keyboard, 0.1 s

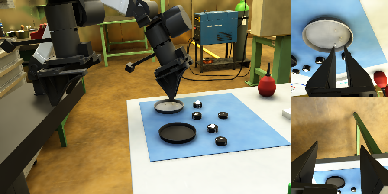R -213 199 566, 6 100 -1, 13 0 99, 75. L 56 276 713, 40 90 -17, 39 0 92, 16. Camera 312, -3 36 93, 100 7 0

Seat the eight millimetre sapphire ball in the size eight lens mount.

L> f5 w1 i1
